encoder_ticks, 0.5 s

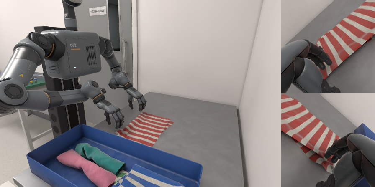R joints 37 54 -95 135 -12 -84 103, 364 -61 848, 11 1 -99, 99 4 11, 53, tips 17 12 123, 27 81 125, 6 82 125, -16 82 121. L joints -18 51 -45 138 -18 -64 64, 364 162 847, 9 0 -100, -100 3 -9, 51, tips 17 -13 124, 27 -80 125, 6 -81 125, -16 -81 121. Torso joints 689. Base. Camera 834 -623 1260, -46 83 -32, 87 49 0
2466,2666,962,3586,1909,1089,3224,53,17,12,123,27,81,125,6,82,125,-16,82,121,1839,2630,1536,3622,1838,1318,2776,51,17,-13,124,27,-80,125,6,-81,125,-16,-81,121,689,0,0,2048

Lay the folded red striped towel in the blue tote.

2550,2767,997,3633,2021,1241,3100,61,17,8,123,27,86,125,6,86,125,-16,86,121,1913,2743,1604,3671,2087,1369,2634,62,17,-8,124,27,-85,125,6,-86,125,-16,-86,121,688,0,0,2048
